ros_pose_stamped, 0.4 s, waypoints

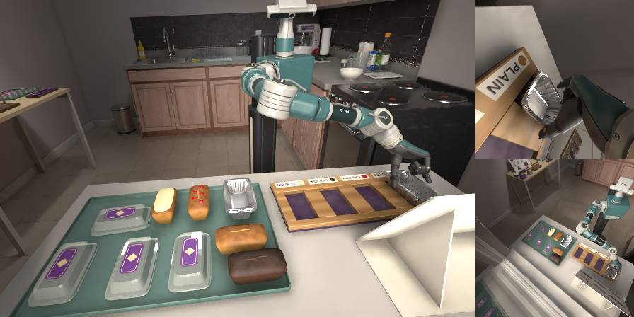R 635 52 61, 49 -19 -85, 38 92 1, 71, tips 15 -12 123, 15 105 124, 6 44 74, -10 40 65, -22 39 60. Base. Camera 922 -718 516, -77 42 -49, 50 87 -4
pose: {position: {x: 0.6349, y: 0.0516, z: 0.0613}, orientation: {x: 0.188, y: 0.944, z: -0.049, w: 0.268}}
gripper: {position: 0.0714}
thumb: {thumb_x: 0.0146, thumb_y: -0.0119, thumb_z: 0.1227}
index: {index_x: 0.0147, index_y: 0.1054, index_z: 0.1236}
middle: {middle_x: 0.0062, middle_y: 0.0437, middle_z: 0.0739}
ring: {ring_x: -0.0101, ring_y: 0.0404, ring_z: 0.0655}
little: {little_x: -0.0217, little_y: 0.0390, little_z: 0.0597}
base: {forward: 0.0000, left: 0.0000, turn_left: 0.000}

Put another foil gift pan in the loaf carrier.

pose: {position: {x: 0.6342, y: 0.0514, z: 0.0740}, orientation: {x: 0.188, y: 0.944, z: -0.049, w: 0.268}}
gripper: {position: 0.0716}
thumb: {thumb_x: 0.0147, thumb_y: -0.0119, thumb_z: 0.1227}
index: {index_x: 0.0148, index_y: 0.1050, index_z: 0.1243}
middle: {middle_x: 0.0062, middle_y: 0.0438, middle_z: 0.0737}
ring: {ring_x: -0.0101, ring_y: 0.0399, ring_z: 0.0657}
little: {little_x: -0.0214, little_y: 0.0391, little_z: 0.0597}
base: {forward: -0.0001, left: -0.0001, turn_left: 0.000}
